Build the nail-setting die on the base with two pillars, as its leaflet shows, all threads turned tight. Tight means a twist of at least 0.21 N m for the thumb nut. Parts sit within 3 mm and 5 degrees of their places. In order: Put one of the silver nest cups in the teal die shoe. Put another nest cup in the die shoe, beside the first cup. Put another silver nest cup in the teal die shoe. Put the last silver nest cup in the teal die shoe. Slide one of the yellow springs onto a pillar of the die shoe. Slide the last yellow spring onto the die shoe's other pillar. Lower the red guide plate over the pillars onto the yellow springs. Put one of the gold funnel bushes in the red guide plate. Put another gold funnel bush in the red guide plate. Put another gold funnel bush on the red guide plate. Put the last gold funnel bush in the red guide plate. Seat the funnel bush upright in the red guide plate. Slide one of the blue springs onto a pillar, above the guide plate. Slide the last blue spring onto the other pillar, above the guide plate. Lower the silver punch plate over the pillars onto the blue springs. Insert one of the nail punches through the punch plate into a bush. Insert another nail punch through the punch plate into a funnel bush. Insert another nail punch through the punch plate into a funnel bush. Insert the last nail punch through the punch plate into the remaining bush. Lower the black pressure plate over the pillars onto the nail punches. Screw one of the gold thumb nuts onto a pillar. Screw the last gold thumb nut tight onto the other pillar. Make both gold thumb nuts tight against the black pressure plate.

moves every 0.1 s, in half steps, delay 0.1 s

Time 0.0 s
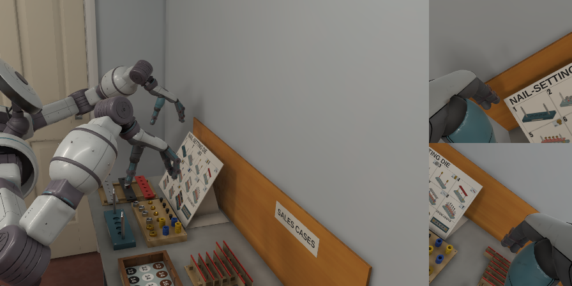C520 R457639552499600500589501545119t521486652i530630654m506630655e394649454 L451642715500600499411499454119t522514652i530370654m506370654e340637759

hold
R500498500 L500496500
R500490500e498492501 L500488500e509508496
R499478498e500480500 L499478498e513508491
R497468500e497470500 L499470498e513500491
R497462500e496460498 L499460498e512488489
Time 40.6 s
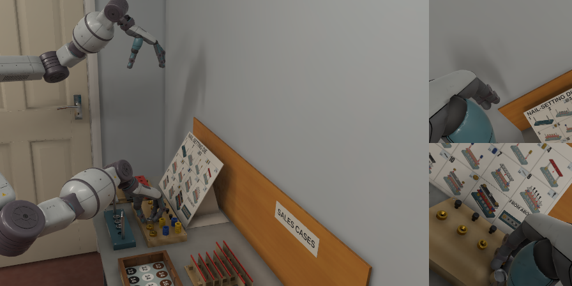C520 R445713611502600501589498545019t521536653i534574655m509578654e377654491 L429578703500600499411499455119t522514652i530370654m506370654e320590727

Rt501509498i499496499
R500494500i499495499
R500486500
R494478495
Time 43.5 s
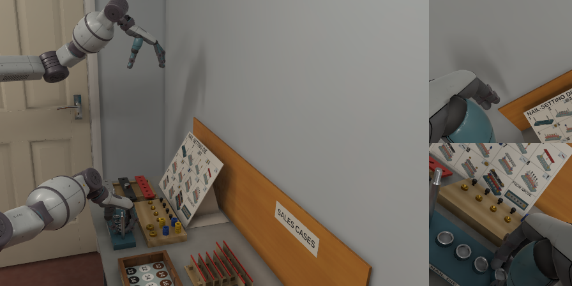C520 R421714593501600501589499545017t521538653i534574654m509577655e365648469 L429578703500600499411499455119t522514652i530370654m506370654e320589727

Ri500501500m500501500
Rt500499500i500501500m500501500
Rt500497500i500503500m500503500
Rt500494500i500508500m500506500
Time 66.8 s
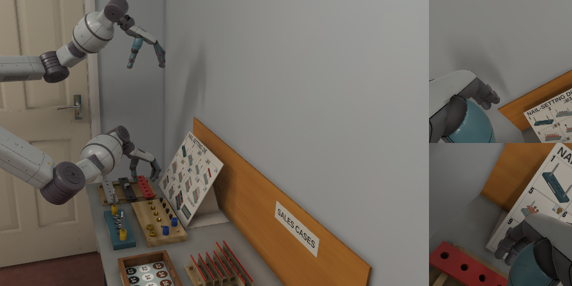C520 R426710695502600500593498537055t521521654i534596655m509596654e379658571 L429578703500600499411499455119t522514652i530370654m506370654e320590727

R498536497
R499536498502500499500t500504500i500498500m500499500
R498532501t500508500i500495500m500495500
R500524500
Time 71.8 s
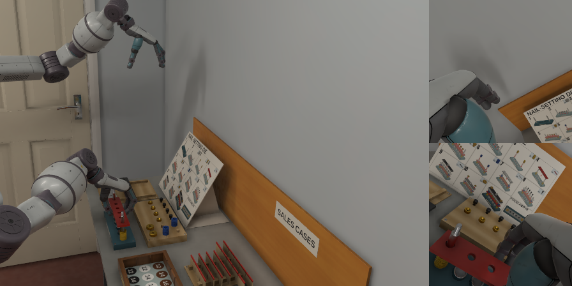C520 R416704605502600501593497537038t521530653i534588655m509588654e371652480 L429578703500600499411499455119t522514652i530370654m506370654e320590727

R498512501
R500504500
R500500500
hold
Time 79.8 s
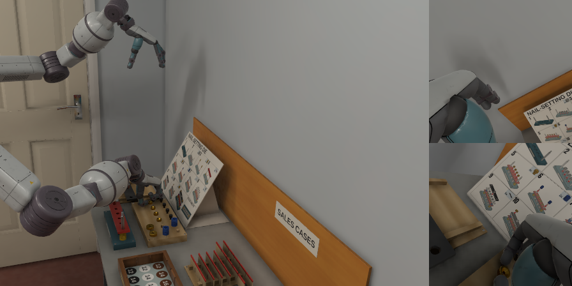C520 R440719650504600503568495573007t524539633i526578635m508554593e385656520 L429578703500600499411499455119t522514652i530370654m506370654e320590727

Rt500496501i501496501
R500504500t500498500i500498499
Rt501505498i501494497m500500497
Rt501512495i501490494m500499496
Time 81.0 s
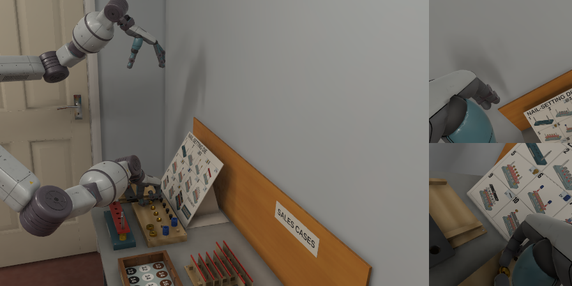C520 R440719650504600503568495573004t524540632i527574635m508554583e385656520 L429578703500600499411499455119t522514652i530370654m506370654e320590727

R500490500m500501497
R500480500
R500468500
R498456497
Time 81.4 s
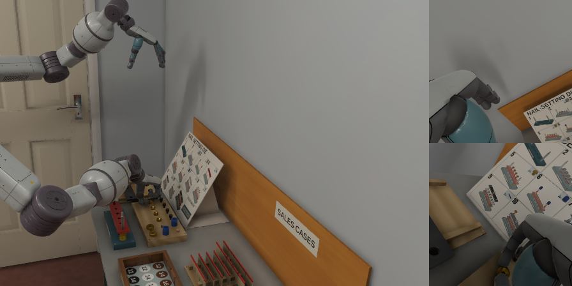C520 R440717650504600503568495573004t524540633i528574635m509555579e386656520 L429578703500600499411499455119t522514652i530370654m506370654e320590727

R493442493500502500500
R480430480500504500500
R462428458498506501500
R446432438498506501500e498480432
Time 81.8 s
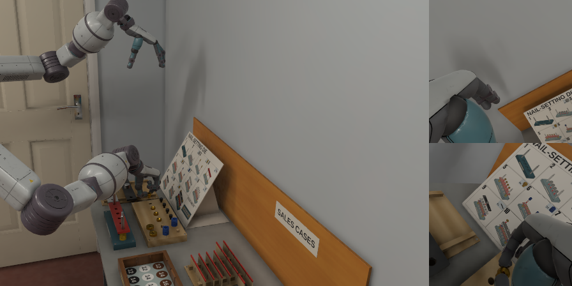C520 R438706649504600504569495572004t524540633i528574635m509555579e387653517 L429577703500600499411499455119t522514652i530370654m506370654e320590727

R436440428500508500500e491480423
R430452423501508502500
R424468419500510503500
R428488421498508501500
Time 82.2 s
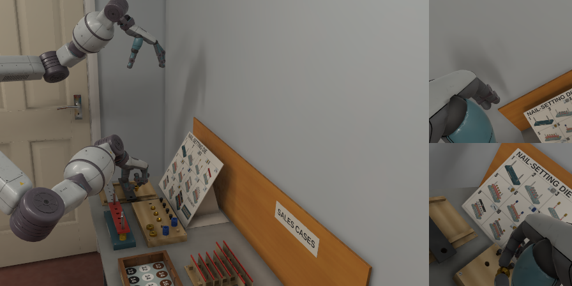C520 R427694635504600504573494568004t524540633i528574635m509555579e385650502 L429577703500600499411499455119t522514652i530370654m506370654e320589727

R434512429498508501500
R450534445
R466548463498504504500e477506465
R483548480498504501500e484506482
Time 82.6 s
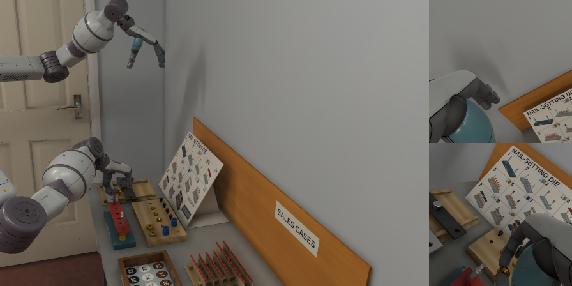C520 R414694622504600504576494564004t524540633i528574635m509555579e378650488 L429578703500600499411499455119t522514652i530370654m506370654e320590727

R491538491498502501500
R499522498
hold
hold
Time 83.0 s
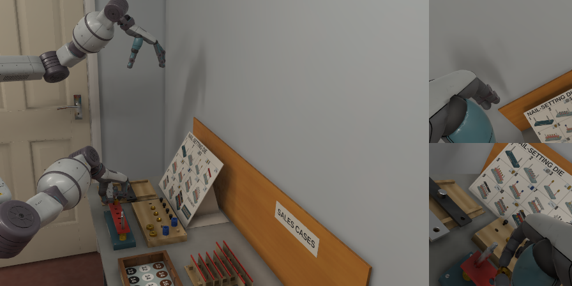C520 R411702619504600503577495563004t524540633i528574635m509555579e376651485 L429577703500600499411499455119t522514652i530370654m506370654e320589727

R500500500
hold
R500502500
R500510500500502500500
R501520502
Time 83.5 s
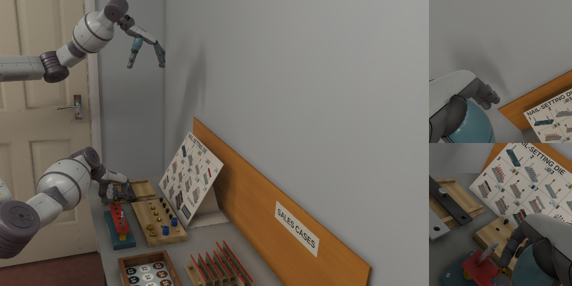C520 R411702619503600503577496563004t524540633i528574635m509555579e376651485 L429578703500600499411499455119t522514652i530370654m506370654e320590727

R500520500t503514494m500501499
R500514500
R502506499
R502504499
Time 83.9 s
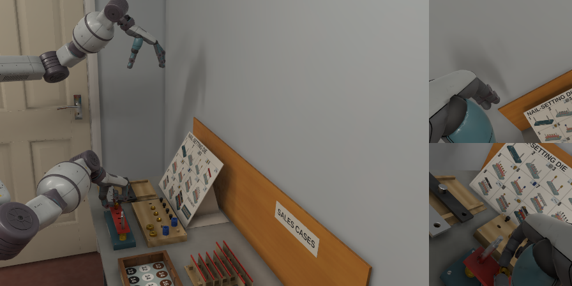C520 R411706619503600502578496563004t525540633i528574635m509556578e374652486 L429578703500600499411499455119t522514652i530370654m506370654e320590727

R501502502t503511496i501490495
R501502504t502506498i500494497
R498500504
R497502502
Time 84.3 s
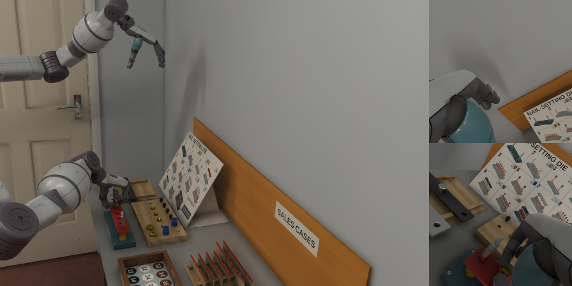C520 R412706619504600503578496563005t526540633i527574635m509556578e374653486 L429578703500600499411499455119t522514652i530370654m506370654e320590727

R494502499
R498502497
R499502496t501508496i501492496
Rt501509496
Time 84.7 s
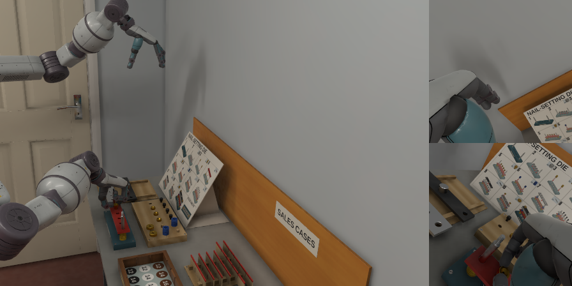C520 R411706619503600503578496563005t526540633i527574635m509556578e374653486 L429578703500600499411499455119t522514652i530370654m506370654e320590727

R502502499t501511496i502490496
R502502503
R501502502i502490495
R501502502
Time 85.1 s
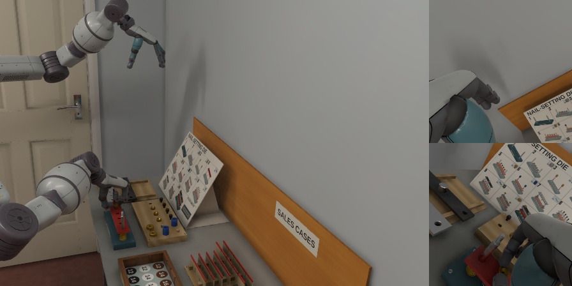C520 R411707619503600503578496563004t526540633i527574636m509556578e374653486 L429578703500600499411499455119t522514652i530370654m506370654e320590727

hold
hold
hold
R500508500
R500514503t500508496i501492496
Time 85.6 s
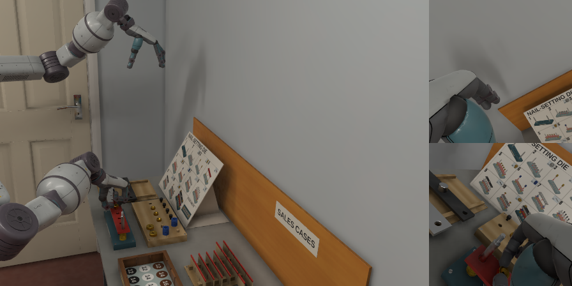C520 R411707619503600503578496563004t526540634i527574636m509556578e374653486 L429578703500600499411499455119t522514652i530370654m506370654e320590727

Rt500503499i500497499
Rt500499500i500501500
R500500500
Rt500499500
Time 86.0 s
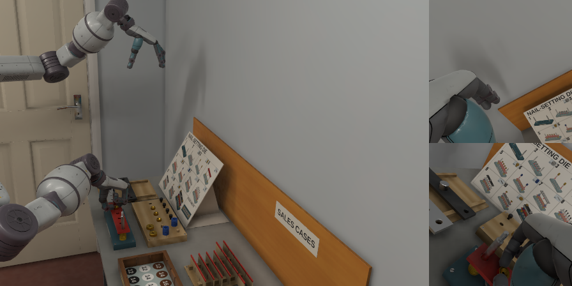C520 R411709619503600503578496563005t525540634i527574636m509556578e373654486 L429578703500600499411499455119t522514652i530370654m506370654e320590727

Rt500499500i500501500
Rt501496500i500504500
Rt501495500i500505500
Rt500497500m500499503
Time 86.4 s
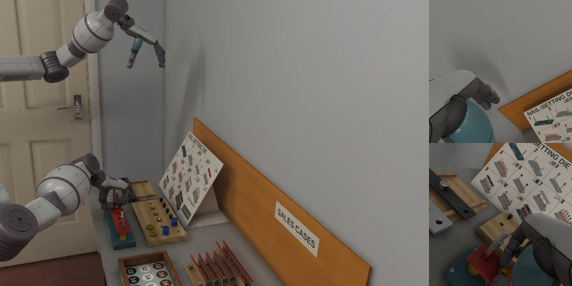C520 R411709619504600503578496563008t526538634i527577636m509556578e373654486 L429578703500600499411499455119t522514652i530370654m506370654e320590727

Rt499500500m500499508
Rt498501500m500498509
Rm500500507
R500498500m500500504
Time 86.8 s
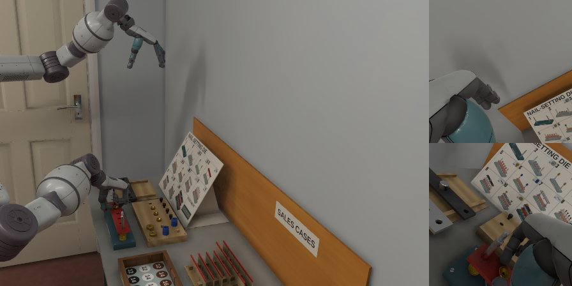C520 R411709619503600503578496563012t525535634i527580636m509554585e373654486 L429578703500600499411499455119t522514652i530370654m506370654e320590727

R500490500m500500503
R503480500i499501500m500500503
R512474506m500500503
R525474514500498500500
